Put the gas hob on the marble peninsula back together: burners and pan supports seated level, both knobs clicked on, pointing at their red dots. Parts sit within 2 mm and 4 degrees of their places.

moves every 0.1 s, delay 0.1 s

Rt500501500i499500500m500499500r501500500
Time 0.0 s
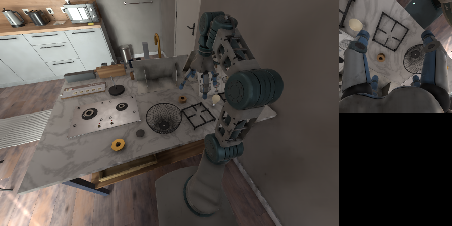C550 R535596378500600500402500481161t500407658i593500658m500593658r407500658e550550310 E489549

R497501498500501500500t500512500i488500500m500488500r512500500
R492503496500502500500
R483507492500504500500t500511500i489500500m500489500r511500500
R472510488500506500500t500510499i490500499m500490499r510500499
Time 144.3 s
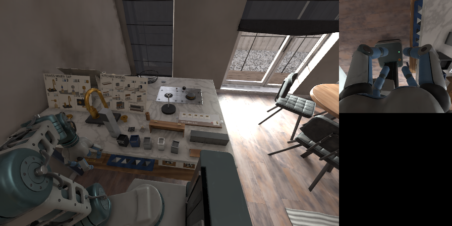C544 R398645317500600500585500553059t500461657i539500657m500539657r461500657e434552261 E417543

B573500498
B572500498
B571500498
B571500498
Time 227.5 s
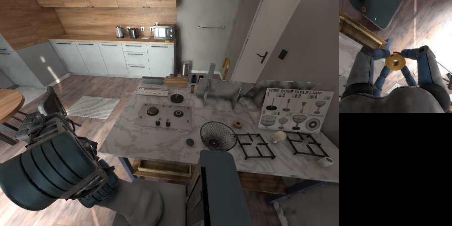C544 R397645317500600500403500526048t500468657i533500657m500534657r466500657e447555271 E417543

Rt499522491m494465482 B444500501
Rt499521491m494465482 B449500501
Rt499521491m494465482 B454500501
Rt499521491m494465482 B459500501
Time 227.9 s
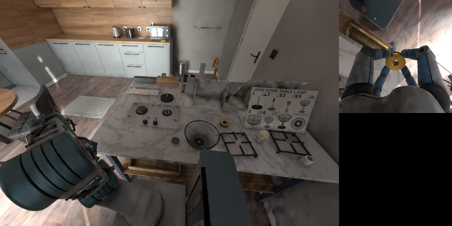C544 R397645317500600500403500526048t500468657i533500657m500534657r466500657e447555271 E417543

Rt499522491m494465482 B464500501
Rt499522491m494465482 B470500501
Rt499521491m494465482 B477500501
Rt499521491m494465482 B484500501
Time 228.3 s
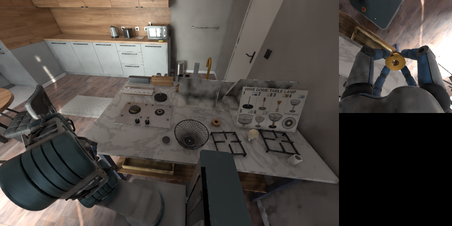C544 R397645317500600500403500526048t500468657i533500657m500534657r466500657e446555271 E417543

Rt499521491m494465482 B491500500
Rt499522491m494465482
Rt499522491m494465482
Rt499521491m494465482
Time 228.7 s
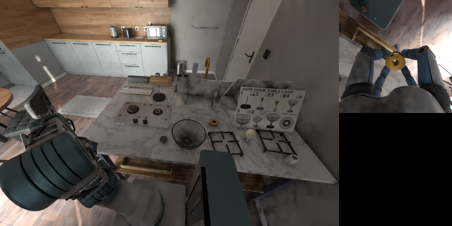C544 R397645317500600500403500526048t500468657i533500657m500534657r466500657e448555271 E417543

Rt499521491m494465482
Rt499521491m494465482
Rt499522491m494465482
Rt499522491m494465482
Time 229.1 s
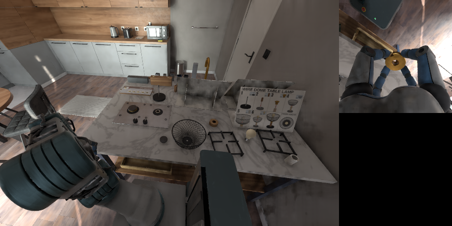C544 R397645317500600500403500526048t500468657i533500657m500534657r466500657e448555271 E417543

Rt499521491m494465482
Rt499521491m494465482
Rt499521491m494465482
Rt499522491m494465482
R502500504t499522491m494465482
R506500509t499521491i470499485m494465482
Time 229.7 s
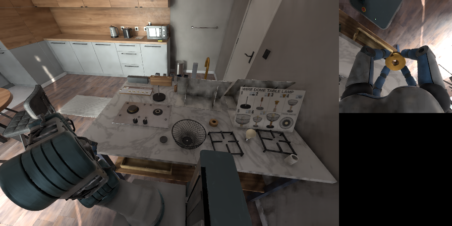C544 R398645317500600500403500526048t500468657i533500657m500534657r466500657e447555272 E417543

R512500519t499521491m494465482
R518501529t499521491m494465482
R524502540t499522491m494465482
R529502548t499522491m494465482
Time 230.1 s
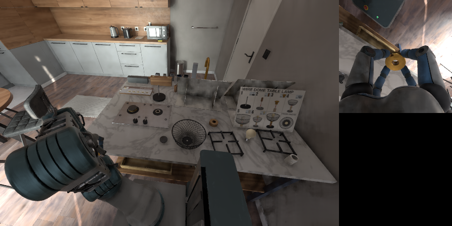C544 R405646329500600500403500526048t500468657i533500657m500534657r466500657e447554277 E417543

R532502552t499521491m494465482
R533502553t499521491m494465482
R533502554t499521491m494465482
R533502554t499522491m494465482
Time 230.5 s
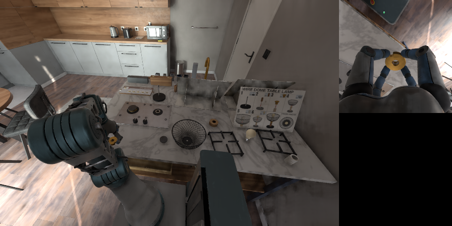C544 R417647349500600499403500526048t500468657i533500657m500534657r466500657e445553287 E417543

R533502554t499522491m494465482
R533502553t499521491m494465482
R533502553t499521491m494465482
R533502554t499521491i470499485m494465482
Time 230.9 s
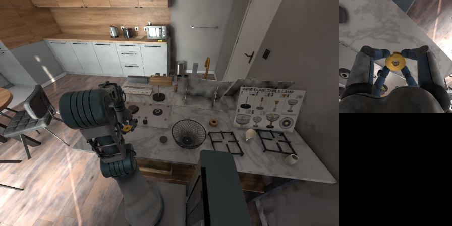C544 R434648376500600499403500526048t500468657i533500657m500534657r466500657e447552312 E417543

R533502554t499522491i470499485m494465482
R533502554t499522491i470499485m494465482
R532502553t499521491i470499485m494465482r536499481
R532502554501501500500t499521491i470499485m494465482r536499481
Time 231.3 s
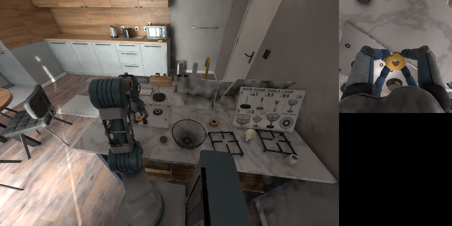C544 R448649399500600499403500526048t500468657i533500657m500534657r466500657e453556333 E417543

R532502554t499521491i470499485m494465482r536499481
R532502554t499522491i470499485m494465482r536499481
R531502551t499522491i470499485m494465482r536499481
R528502547t499521491i470499485m494465482r536499481
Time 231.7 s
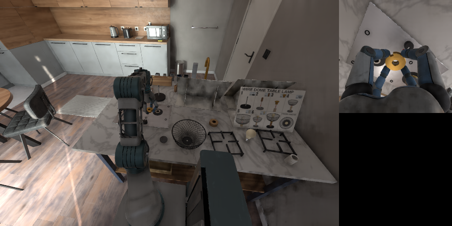C544 R461650419500600499404500527048t500468657i533500657m500534657r466500657e459563348 E417543

R524501540t499521491i470499485m494465482r536499481
R519501533t499521491i470499485m494465482r536499481
R512505523t499522491i470499485m494465482r536499481
R507510515t499522491i470499485m494465482r536499481
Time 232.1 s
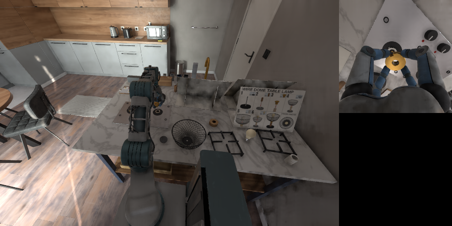C544 R471651436500600499404500527048t500468657i533500657m500534657r466500657e467576363 E417543

R503511507t499521491i470499485m494465482r536499481
R501510502t499521491i470499485m494465482r536499481
R501506500t499521491i470499485m494465482r536499481
R500502500t499522491i470499485m494465482r536499481
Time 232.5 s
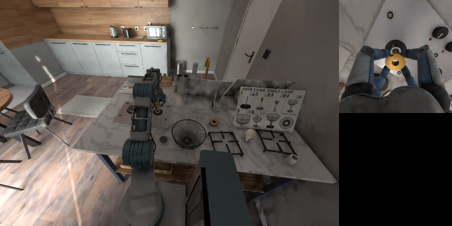C544 R472655439500600500404500527048t500468657i533500657m500534657r466500657e468581367 E417543

Rt499522491i470499485m494465482r536499481
Rt499521491i470499485m494465482r536499481
Rt499521491i470499485m494465482r536499481
Rt499521491i470499485m493465482r536499481
Rt499522491i470499485m493465482r536499481
R500504500t499522491i470499485m493465482r536499481
R499509500t499521491i470499485m493465482r536499481
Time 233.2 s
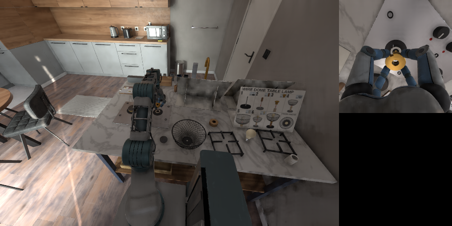C544 R472656439500600500404500527048t500468657i533500657m500534657r466500657e468581367 E417543

R499517500500499500500t499521491i470499485m493465482r536499481
R499523500t499521491i470499485m493465482r536499481
R499522500t499522491i470499485m493465482r536499481
R499518500t499522491i470499485m493465482r536499481
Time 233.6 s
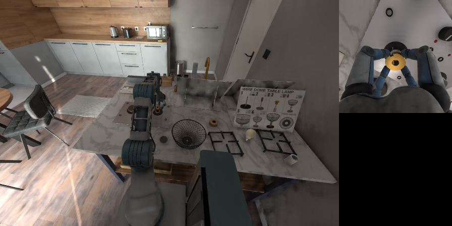C544 R472665439500600500403500526048t500468657i533500657m500534657r466500657e468583369 E417543

R500512500t499521491i470499485m493465482r536499481
R500509500t499521491i470499485m493465482r536499481
R500507499t499521491i470499485m493465482r536499481
R500506499t499521491i470499485m493465482r536499481
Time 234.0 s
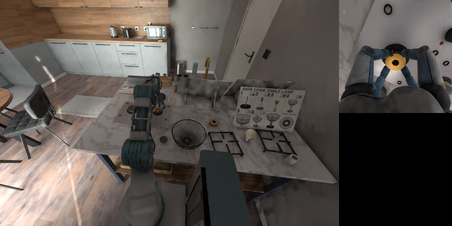C544 R472669439500600500403500526048t500468657i533500657m500534657r466500657e468584369 E417543

R500504500t499522491i470499485m493465482r536499481
Rt499522491i470499485m493465482r536499481
Rt499521491i470499485m493465481
Rt499521491i470499485m493465482r535499482
Rt499519492i473499487m497468484r532499484
Rt500509497i487500495m497485494r515500494
Rt500499500i501500500m500501500r499500500
Rt500497500i503500500m500503500r497500500
Rt500496500i504500500m500504500r496500500
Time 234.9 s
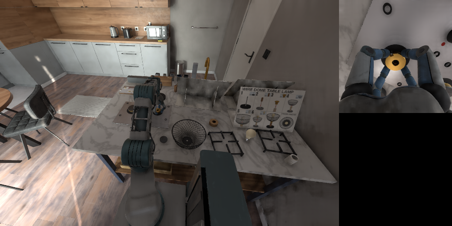C544 R472671439500600500403500526050t500467658i534500657m500535657r465500657e468584370 E417543

Rt500489500i510500500m500510500r490500500
hold
Rt500493500m500505500r495500500
Rt500499500i502500500
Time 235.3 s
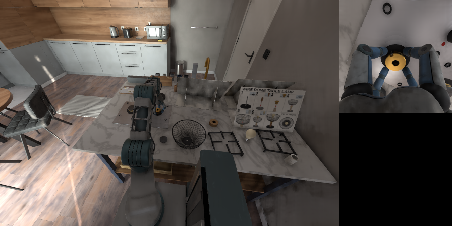C544 R472671439500600500403500526070t500456658i543500657m500545657r456500657e468585370 E417543

Rm500499500
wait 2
R500494500t500496500i504500500m500503500r497500500
R500486499
R501475497t500497500
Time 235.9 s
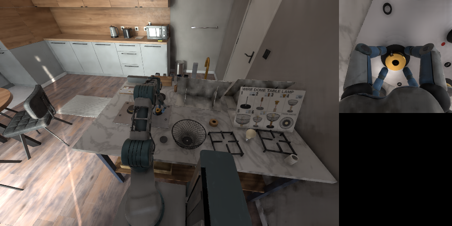C544 R472670439500600500403500526070t500456658i544500657m500545657r455500657e468584369 E417543

R501468494500501500500
R503470484500504500500
R504477472500507500500
R507486458499510500500
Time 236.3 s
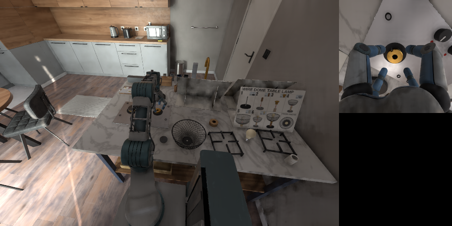C544 R472658435500600500404500528076t500453658i548500657m500547657r453500657e468577364 E417543

R508494448499512500500
R509499441499513500500
R510500438499514500500
R510500437499514500500
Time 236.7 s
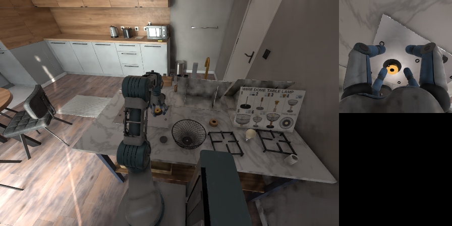C544 R476654414500600501410500544076t500453658i548500657m500547657r453500657e466563347 E417543

R510500438499514500500
R509500441499513500500
R508500446499512500500
R508500454498511500500
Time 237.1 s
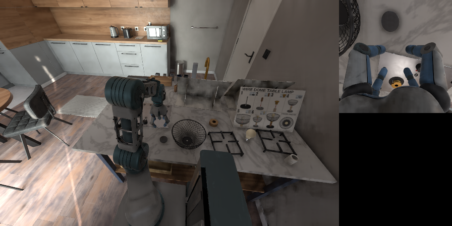C544 R480655388500600501421499562076t500453658i548500657m500547657r453500657e463554326 E417543

R507500462498509500500
R505503472499506500500
R503506481499504500500
R502509490
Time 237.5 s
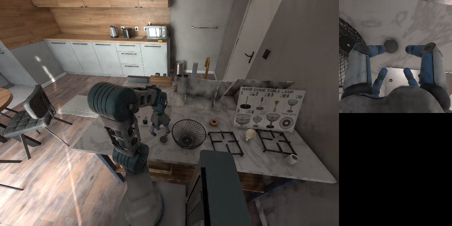C544 R483655370500600501431499572076t500453658i548500657m500547657r453500657e459552313 E417543

R501509497499501500500
R500505500
hold
hold
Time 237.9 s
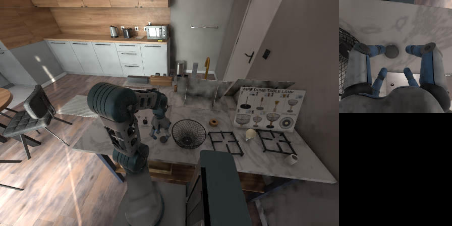C544 R484658368500600500432500573076t500453658i548500657m500547657r453500657e459552314 E417543

hold
hold
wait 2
R501506500
R501513500
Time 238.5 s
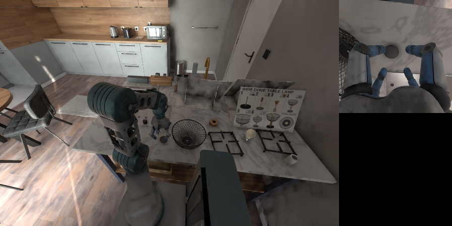C544 R484659368500600500432500573076t500453658i548500657m500547657r453500657e460552315 E417543

R501521501
R501526501
R502525500
R503521499
